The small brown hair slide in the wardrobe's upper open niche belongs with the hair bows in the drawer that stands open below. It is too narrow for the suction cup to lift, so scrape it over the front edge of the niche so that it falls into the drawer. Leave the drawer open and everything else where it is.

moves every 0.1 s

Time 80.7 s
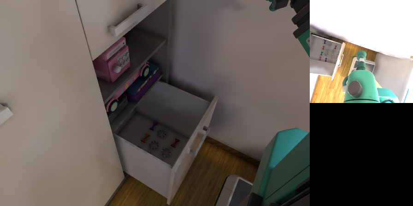C550 R593586414535583543593463497040e585555372

hold
R497501502500500501500
R492504506501499502500
R484508511502499503500
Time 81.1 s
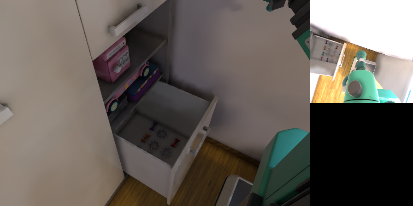C550 R590587416533583545594465498040e585556373

R477511516503498505500
R470515520504498507500
R463519522505497508500
R458522523504497510500
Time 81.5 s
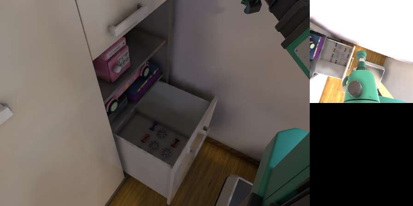C550 R576594425522583551597475499040e577561378

R459523523504498511500
R458524522503499511500
R457525521503499511500
R458526520502499511500
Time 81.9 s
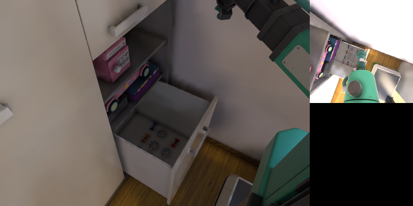C550 R558605435508583555600490500040e567569386

R458527519502500512500
R458527519502500513500
R458527518501500513500
R458529517500501513500
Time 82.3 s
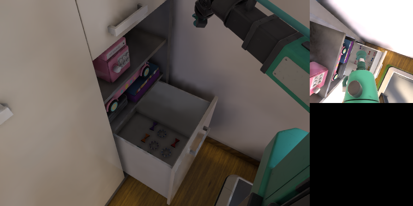C550 R540617443493582557600509499040e557579393

R458530517500501513500
R458528516501501513500
R458527515501501513500
R456528514501500513500
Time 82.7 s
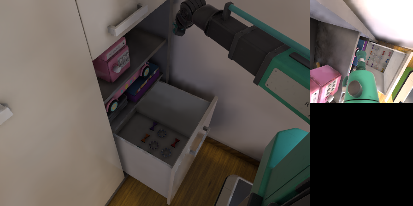C550 R521630451479578558596528497040e547591401

R456527515501499513500
R460522513501499512500
R464518511501499511500
R472513508501499508500
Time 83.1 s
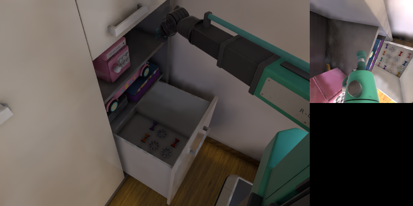C550 R505639456465573560590543499040e537602407

R480508505501499505500
R489504503501499503500
R496501501
R500500500
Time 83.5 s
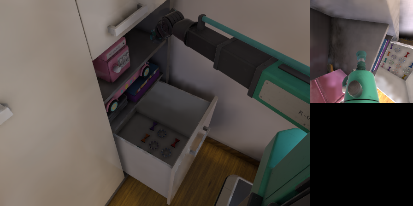C550 R500641458462570560588547501040e533605408

hold
hold
hold
hold
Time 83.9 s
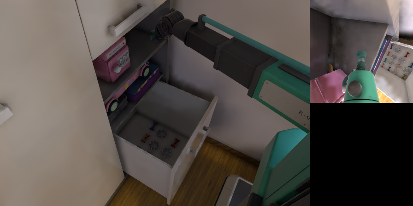C550 R501641458462570560588547501040e533605408

R500499500e500500500
hold
Re500501500
Re501502499
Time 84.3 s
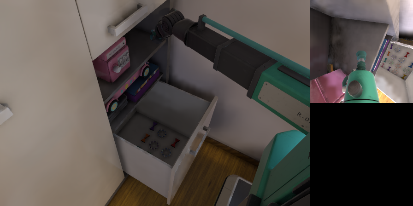C550 R501641458462571560588547501040e533605408

Re500502500
R500498500e500501500
Re500502500
Re500503500
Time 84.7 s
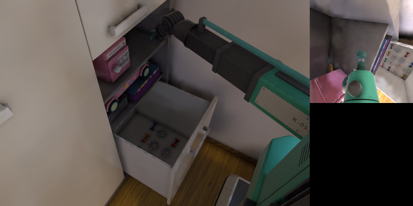C550 R501641458462571560588547501040e534606408

Re500502500
Re500503500
Re500503500
Re500503500
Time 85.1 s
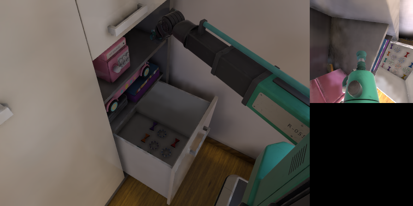C550 R501641458462571560588547501040e533607408

Re500503500
Re500503500
Re500503500
Re500503500
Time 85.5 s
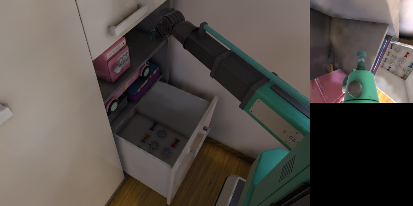C550 R501640458462571560588547501040e533609408

Re500503501
R500501500e500503500
Re499503500
Re500502500
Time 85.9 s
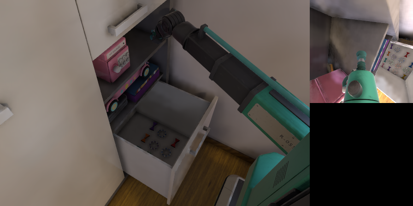C550 R501641458462571560588547501040e533610408

Re500502501
hold
hold
hold
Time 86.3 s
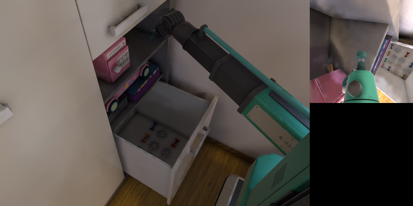C550 R501641458462570560588547501040e533610409

hold
hold
hold
R497502499498500502500
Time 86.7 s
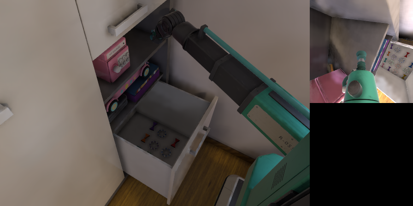C550 R500641457462571560588547501040e533610409

R492503497496498504500
R487504495495497506500
R482506494493495508500
R477506492491494511500
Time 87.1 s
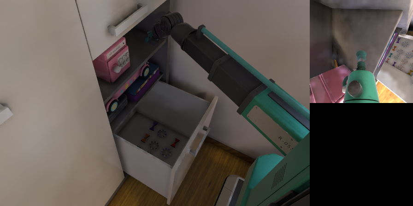C550 R494643455451571551583556501040e532612410

R475506492489494513500
R475504492489494513500
R475502493489493514500
R474501494489493514500
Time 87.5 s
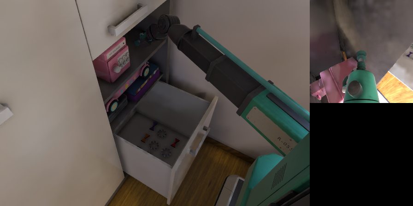C550 R483644452433566535570572498040e530615415

R475500496489494514500
R474500498489493514500
R475499499490492513500
R473499501490491512500
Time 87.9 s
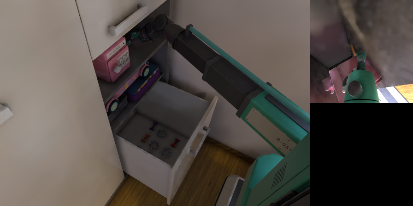C550 R471644452418555517554584492040e526619422

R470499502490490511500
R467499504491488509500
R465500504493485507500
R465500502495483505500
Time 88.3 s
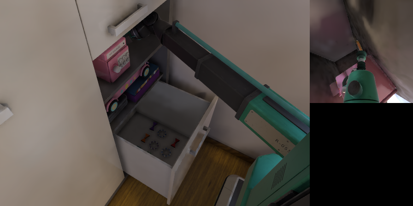C550 R457644454411545494545589492040e516623434

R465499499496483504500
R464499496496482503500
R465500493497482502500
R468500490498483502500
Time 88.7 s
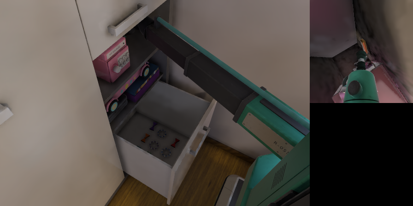C550 R442644452414540469543590499040e500625446

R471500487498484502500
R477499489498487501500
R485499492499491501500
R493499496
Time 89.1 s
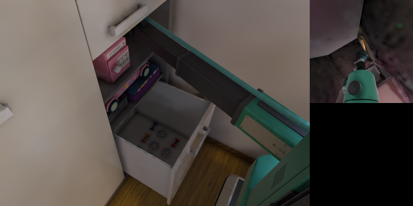C550 R433644448420538454541591504040e488626451

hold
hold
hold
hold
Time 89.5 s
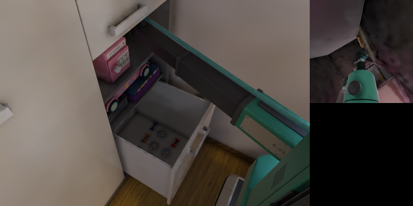C550 R433644448420538454541591504040e487626451

R500500502501502500500
R499501504501505501500
R499500508502510502500
R500500511503513502500
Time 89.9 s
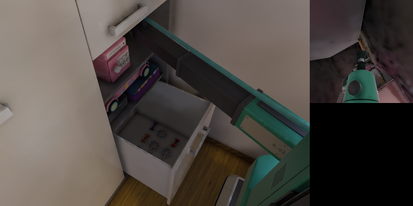C550 R432644450415537463539592502040e489626449

R502500514505516502500
R503500517506517502500
R505500519507518502500
R508500520508518501500
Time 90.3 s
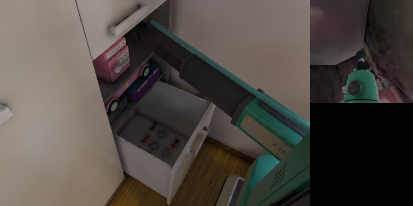C550 R434644458408537490537593501040e494627444

R510500519510516499500
R511500520511516498500
R512500520512515497500
R514500519513513496500
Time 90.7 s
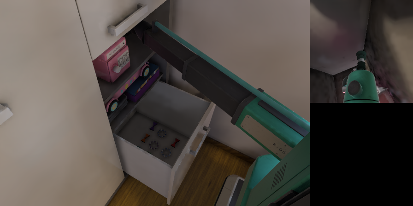C550 R439644466410540517542590508040e498626439

R515500518514512496500
R515500518515512495500
R516500517516511494500
R516499516516509494500
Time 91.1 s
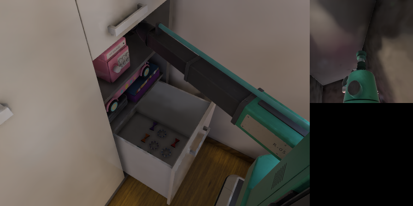C550 R446644474418541541551583520040e501625435

R516499515516508493500
R516499515516508492500
R515498513516507492500
R514497512516506492500
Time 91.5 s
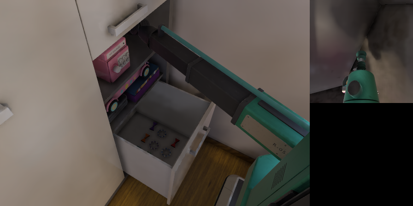C550 R453643480428538558564570532040e503626433

R514497512517505492500
R514496511517505492500
R513496510517504491500
R511495509517503491500
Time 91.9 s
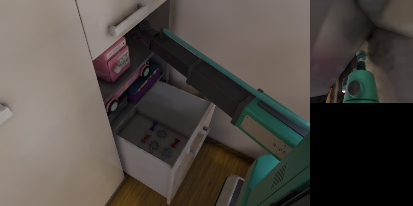C550 R459642484437531571574551544040e505627431

R510495509517502491500
R509496508517502491500
R508496507517501490500
R507496506516500490500
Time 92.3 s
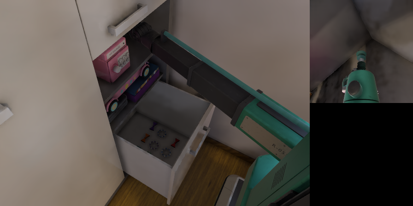C550 R462640488442521579581527552040e506630430

R506497506516500489500
R504498505515499489500
R502498504516498489500
R500498503515498489500
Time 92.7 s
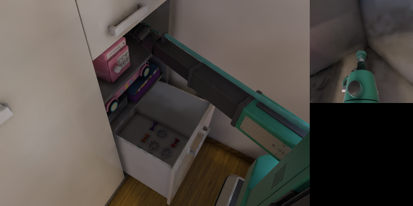C550 R464639489443512582582500557040e507633430

R499498502515498489500
R498497502515497488500
R496496501515496488500
R494495500515495488500
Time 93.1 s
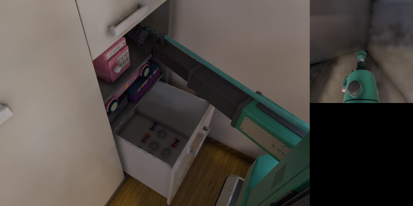C550 R462638490440505580577473558040e507635431

R492494499514494489500
R490493497514493490500
R487494495514491491500
R484495493513489492500
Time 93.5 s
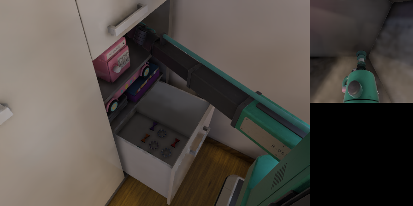C550 R457635488432498573564450558040e506635433

R481496490511487493500
R479496488510485493500
R477497485508483494500
R478499484506482495500
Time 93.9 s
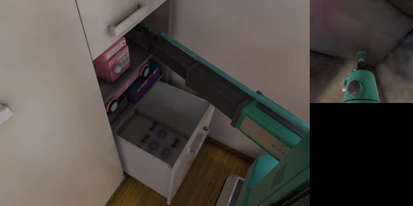C550 R448634483417497555544436563040e504635436

R479501482504481495500
R480503481502481495500
R481503481501482495500
R482504480500481495500
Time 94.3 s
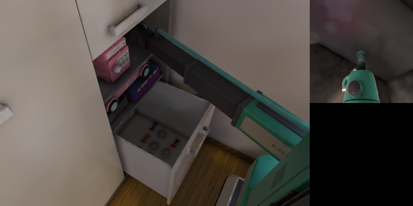C550 R439635475405502530521432570040e501634440

R484505480498482494500
R485506479498482494500
R487506479498482494500
R488507479498481493500
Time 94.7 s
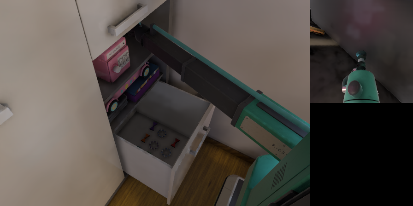C550 R432638466401512503494433574040e497632444

R488506478499481493500
R488506478500482493500
R488506478501482494500
R487505478503482495500
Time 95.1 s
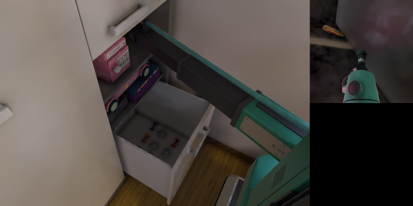C550 R427641457405522477468435569040e490630448

R485505477506482496500
R485504478509483497500
R487504480510484498500
R487504480509484499500
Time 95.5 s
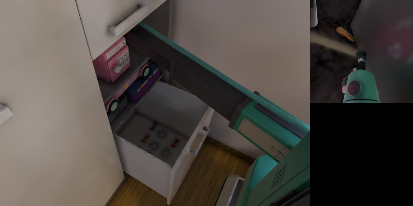C550 R421643447415530457450429550040e480629449

R490504484507488500500
R493503489506491500500
R498501495503495500500
R499500498
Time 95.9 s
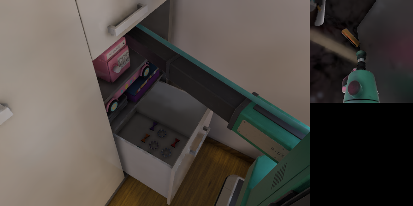C550 R418644443420533450445426539040e474628449

hold
hold
hold
R498500498497500497500
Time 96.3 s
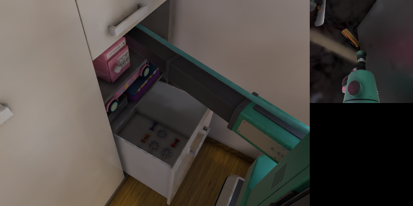C550 R418644443420533450445427539040e473628449

R496500495494500494500
R494500493491500491500
R494500492490501489500
R494501492490501489500
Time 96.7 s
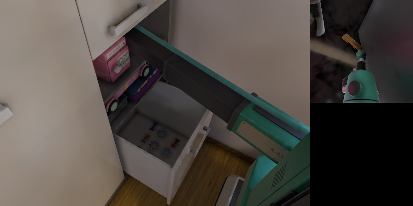C550 R415644440425537446436441549040e470627448

R494501493490500489500
R495501495491500490500
R496500495492501491500
R496500495494501493500
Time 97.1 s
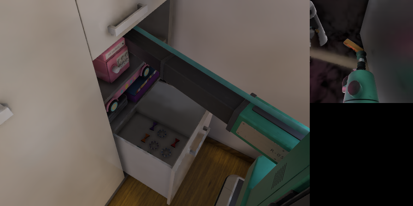C550 R413644438429539441429457556040e465626448

R497500495495500494500
R498500497497500496500
hold
hold
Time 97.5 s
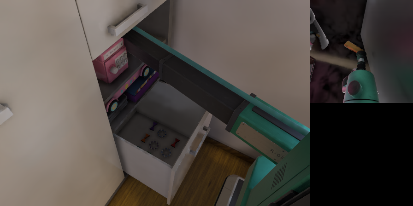C550 R412644437431540440427463558040e463626448

hold
hold
R499500499500500499500
R498501498499501498500
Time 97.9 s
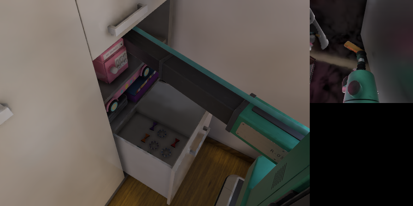C550 R412645437431541440427463558040e463625448

R497501497499501497500
R497501497499501497500
R497500497499501497500
R497500497498501497500
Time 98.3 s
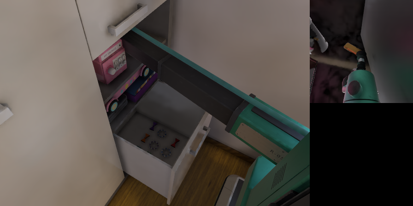C550 R411645435432543440427468560040e461625447

R497500497498501497500
R497501497499501497500
R497500497499501497500
R497500498499501497500
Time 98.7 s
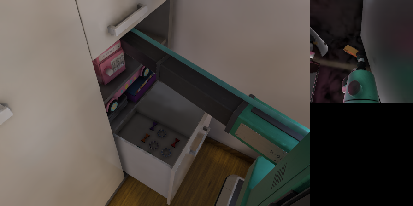C550 R409645434433545440426472562040e460625445

R497501498
R498502498
R499503499
R500504500
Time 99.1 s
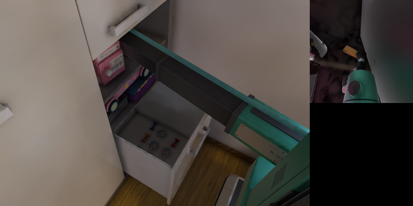C550 R408646433434545440426473562040e459625445

R500504500
R499503499
R499503499
R499504499
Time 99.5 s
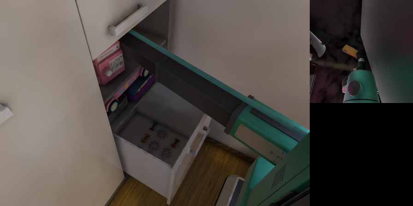C550 R408648433434545440426473562040e458627445

hold
R500499500
hold
hold
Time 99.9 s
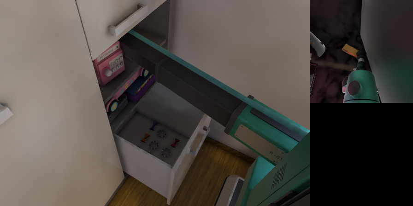C550 R408648433434545440426473562040e458627445

hold
hold
hold
R500498500
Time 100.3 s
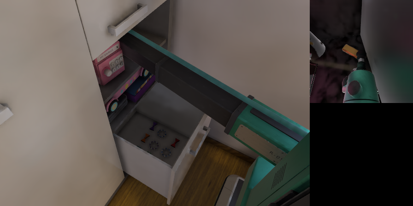C550 R408648433434545440426473562040e458627445

R500497499
R499498498
R498500497
R498502498
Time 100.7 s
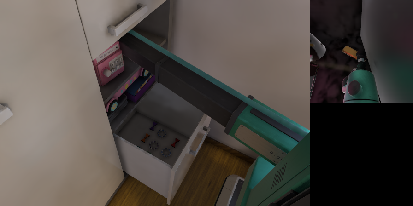C550 R408647432434545440426473562040e458626444

R499503499
R500504500
R501504501
R503503503498502498500
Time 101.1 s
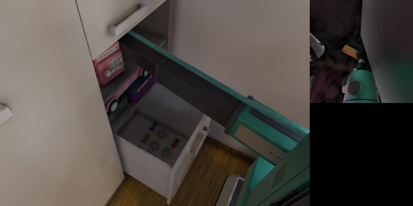C550 R408649433434545440426474562040e458627444

R505501505497505495500
R508501508496508494500
R511501511494510493500
R513501512493512493500
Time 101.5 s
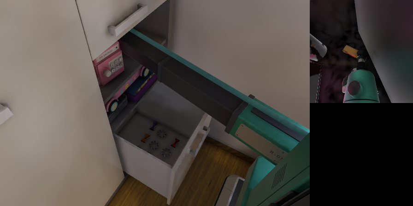C550 R411649436431547445433485573040e462627445

R515501514493513493500
R517501515493513494500
R518502517493514495500
R520502519495515497500
